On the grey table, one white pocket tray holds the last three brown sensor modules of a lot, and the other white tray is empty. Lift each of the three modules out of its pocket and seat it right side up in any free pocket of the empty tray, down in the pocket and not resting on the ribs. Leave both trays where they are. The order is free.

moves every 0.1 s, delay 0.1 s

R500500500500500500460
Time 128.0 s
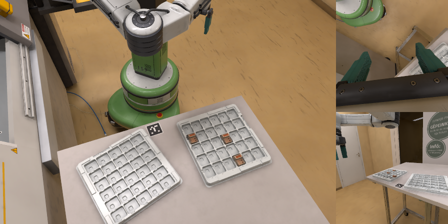C555 R526659459500600500592500460094e485609388

R500501497500502500460
R500503492500505500460
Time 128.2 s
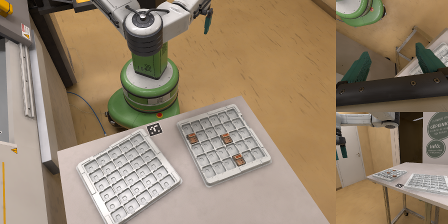C555 R526659459500600500591500459094e485609387

R499506482500511500500
R499509472500518500460
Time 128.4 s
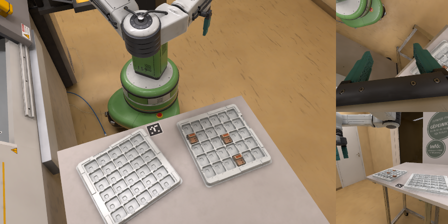C555 R526660456500600500589500455081e484609387

R500512463500524500464
R500514458500529500500
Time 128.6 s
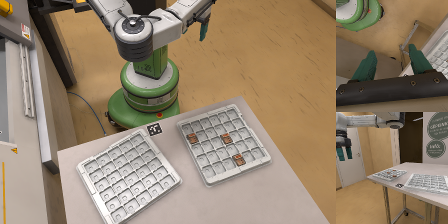C555 R525662450500600500581500442063e479611384

R499515457500532500500
R499514458500532500500
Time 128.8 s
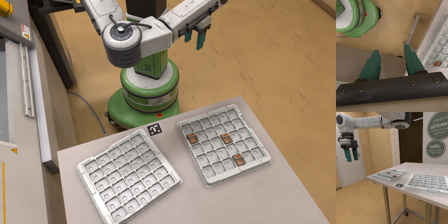C555 R525665440500600500566500425045e472612380

R500514459499532500500e472511491
R500513460499532500500e473513493
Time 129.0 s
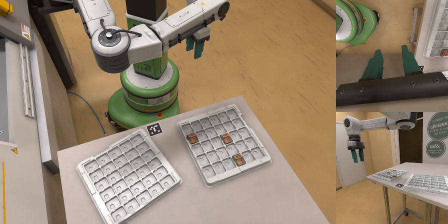C555 R525668431500600500547500412040e465614377

R499513461500533500500
R499513462500533500500
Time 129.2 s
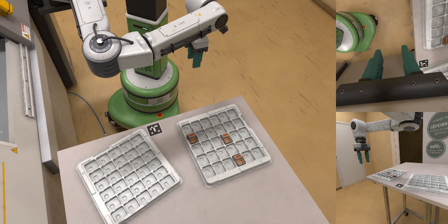C555 R525671423500600500524500403040e459617376

R500513462500532500500
R500512462499532500500
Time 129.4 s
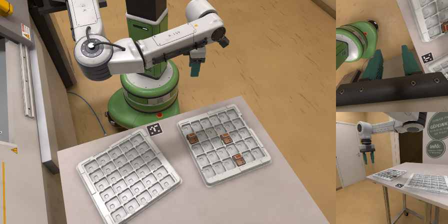C555 R525674415500600500500500400040e454620375

R499513461499532500500
R500513461500532500500
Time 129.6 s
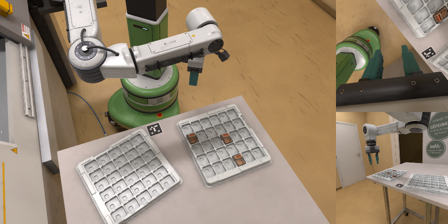C555 R524677407500600500476500403040e450621374

R500513461500532500500
R500514460499532500500
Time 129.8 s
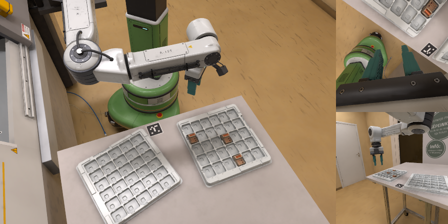C555 R524680398500600501454500411040e446623374

R499516459499532500500e489512502
R499518457499532500500
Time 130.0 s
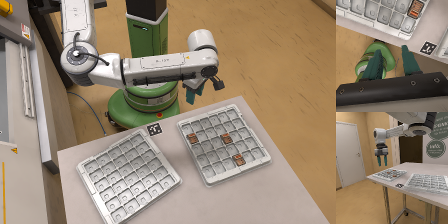C555 R524683389500600500434500425040e444625374

R499520460500530500500
R500521465500526499500
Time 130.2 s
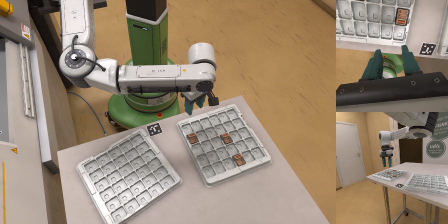C555 R524687380499600500418500442040e442627375

R500520476499519499500
R500516488499511500500
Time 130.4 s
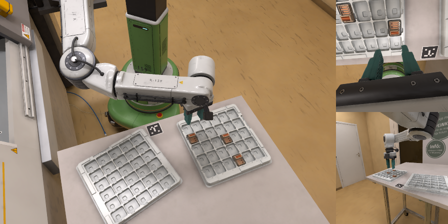C555 R524692373500600501409500458040e441630376

R500510496
R500504499500501500500
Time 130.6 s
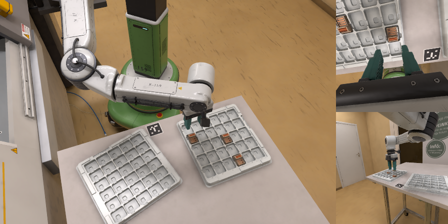C555 R524695371500600500407500464040e441631376

R500500500
hold
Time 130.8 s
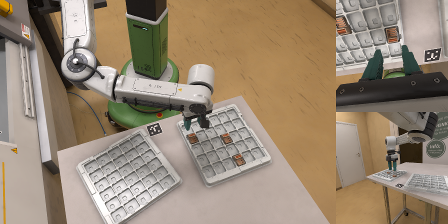C555 R524695371500600500407500464040e442632376

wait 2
R500502499
R500506498
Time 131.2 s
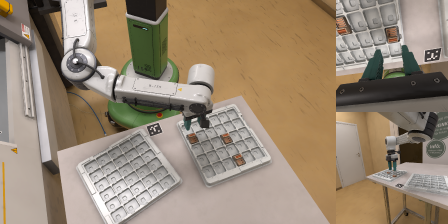C555 R524695371500600500407500464040e442632376

R500513497
R500517497
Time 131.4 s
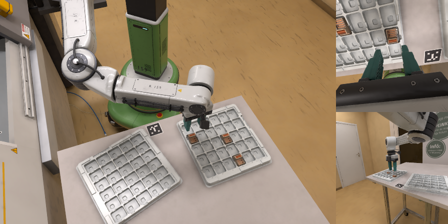C555 R524696371500600500407500464040e442632377

R500520497
R500521498
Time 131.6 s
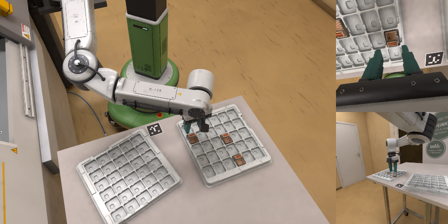C555 R524700370500600500407500464040e442634377

R500518499
R500514499
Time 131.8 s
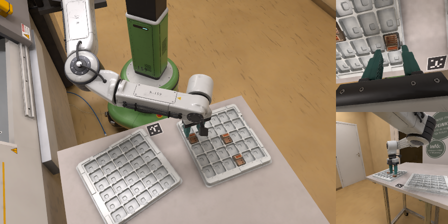C555 R524705370500600500407500464040e442636378

R500510500
R500507500
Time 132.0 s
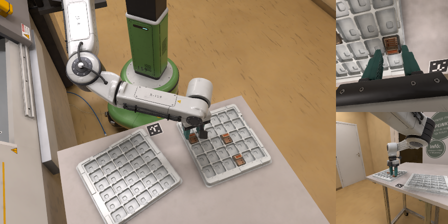C555 R524708369500600500407500464040e443637379

R500504500
hold
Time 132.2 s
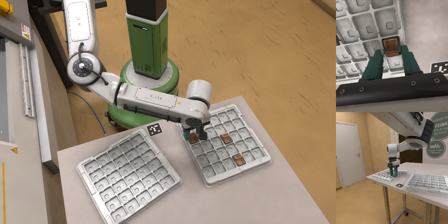C555 R524710369500600500407500464040e443638379

hold
R500499500500501500460
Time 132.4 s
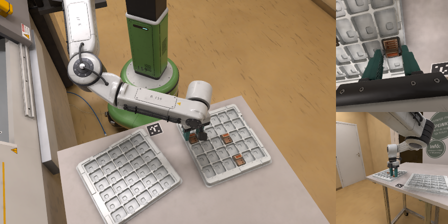C555 R524710369500600500407500464040e443638379

hold
hold
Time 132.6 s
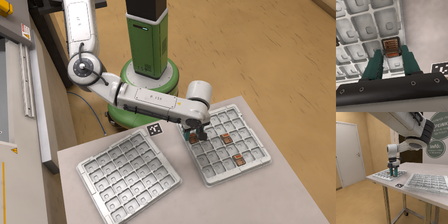C555 R524710369500600500406500465040e443638379

hold
hold
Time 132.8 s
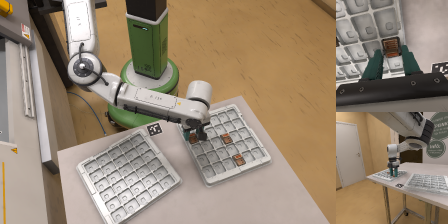C555 R524710369500600500406500465040e443638379

hold
hold
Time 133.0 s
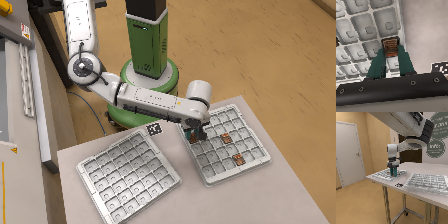C555 R524710369500600500406500465026e443638379

hold
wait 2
R500495500
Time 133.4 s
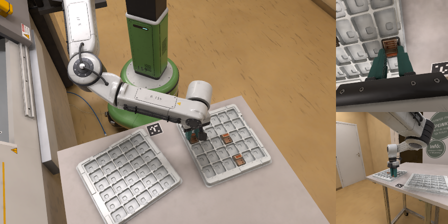C555 R524710369500600500406500465025e443638379

R499489500
R498482500499499500500
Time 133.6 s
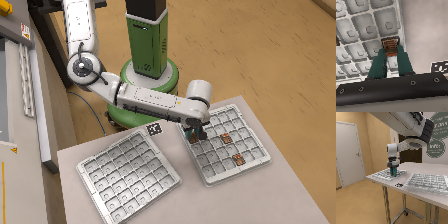C555 R524709369500600500406500465025e443638379

R495479499500496500500
R487479497500486500500
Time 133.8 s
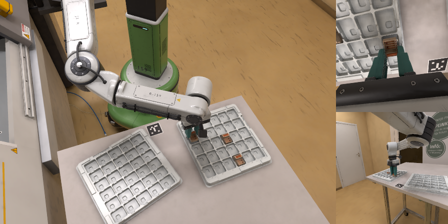C555 R523705369500600500407500464025e442636378

R478482494500477500500
R472487493500472500500e473493495
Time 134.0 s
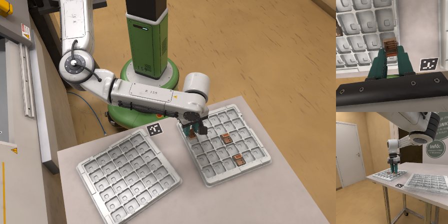C555 R520700368500600500412500452025e439633377

R471492492501470500500
R471496492501469501500
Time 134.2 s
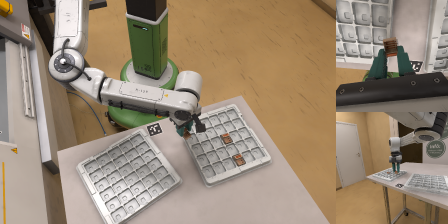C555 R514698367500600500424500435025e433631376

R472497492500468501500
R473498493500468500500
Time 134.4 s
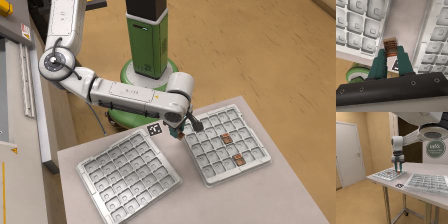C555 R508697365500600500441500419025e428630375

R473499493500469500500
R473500492500469500500
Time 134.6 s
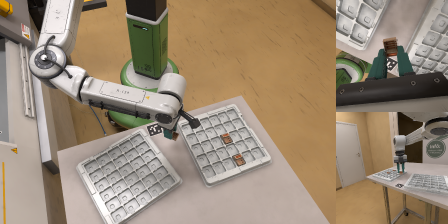C555 R502697364500600500462500408025e422628375

R474500493500468500500
R473500492500468500500
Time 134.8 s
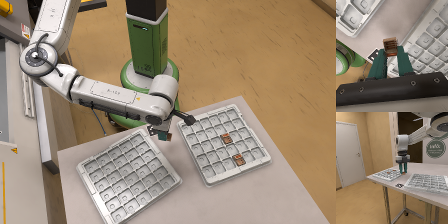C555 R496697362500600500484500401025e417626375

R472501492500469500500
R471504492501469500500
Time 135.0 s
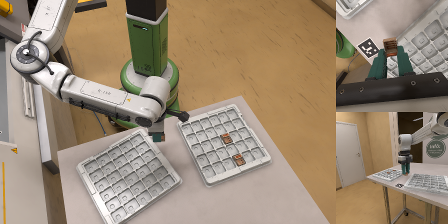C555 R490697360500600499508499400025e412624375

R472506493501469500500e477498506
R475509493500473500500e481501506
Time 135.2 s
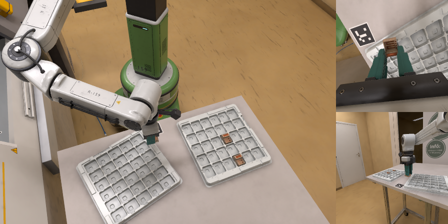C555 R484698359500600500530500405025e406623376

R479512495500477500500
R487511496500485500500
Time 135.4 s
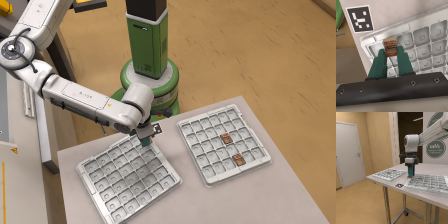C555 R479701357500600500548500412025e402623378

R494509498500492500500
R498506500
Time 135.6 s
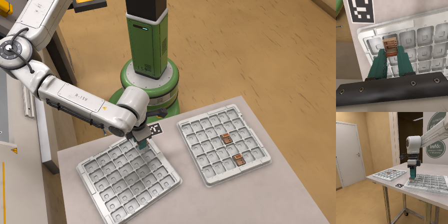C555 R477703357500600500556500417025e400623379

R499502500499499500500
hold
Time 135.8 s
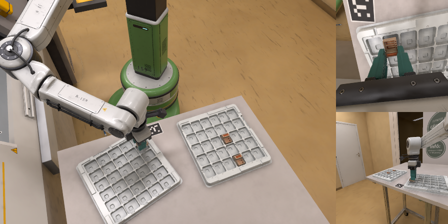C555 R476704357500600500557500418025e400624379

hold
hold
R500502500
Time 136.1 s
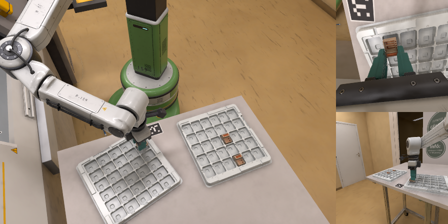C555 R476704357500600500558499418025e399624379

R500504500
R500505500
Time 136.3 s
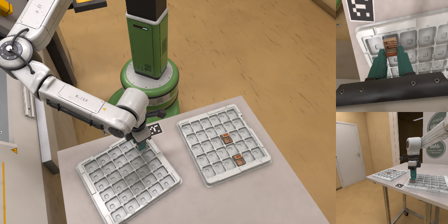C555 R476705356500600500558500418025e399624379

R500505500
R499506500
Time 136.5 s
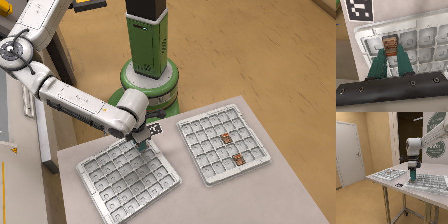C555 R476706356500600500558500418025e400625379

R499506500
R500506500
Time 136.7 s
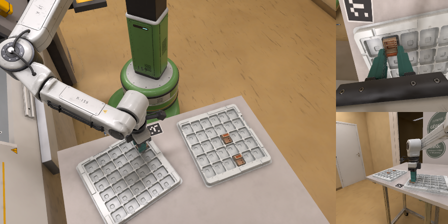C555 R476707356500600500557500418025e400625379

R500505500
R500505500
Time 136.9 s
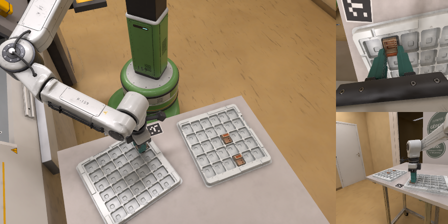C555 R476709356500600500557500418025e400626379

R500505500
hold
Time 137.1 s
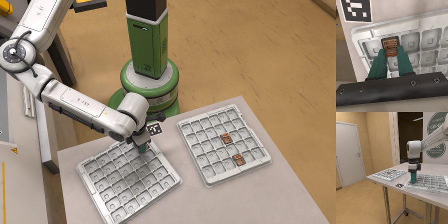C555 R476710356500600500557500418025e400627379

R500500500
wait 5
R500500500500500500515
hold
hold
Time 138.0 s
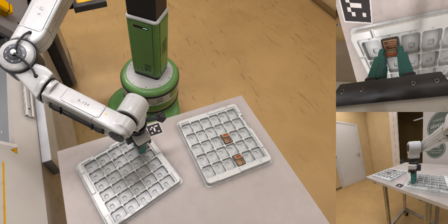C555 R476710356500600500558500418025e400627379

hold
hold
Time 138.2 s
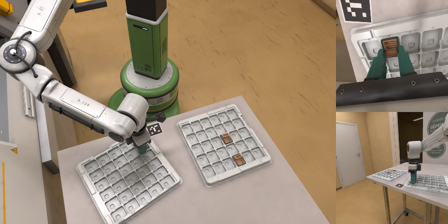C555 R476710356500600500558500418032e400627379

hold
hold
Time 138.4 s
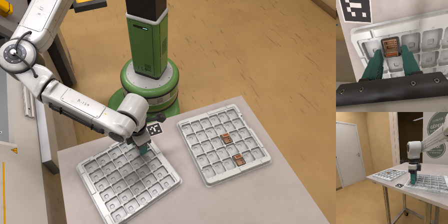C555 R476710356500600500558500418040e400627380

R501496500
R501491501
R503483501500502500500
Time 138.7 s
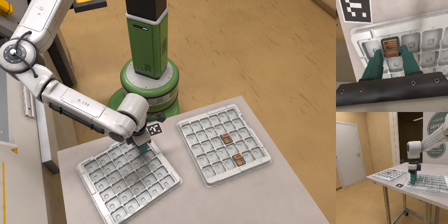C555 R476710356500600500557500418040e400627379

R507477501500505501500
R520475504500513501500
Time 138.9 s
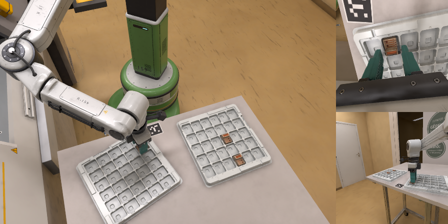C555 R477706356500600500557499418040e400625379

R535478506500522500500
R544485508500528500500
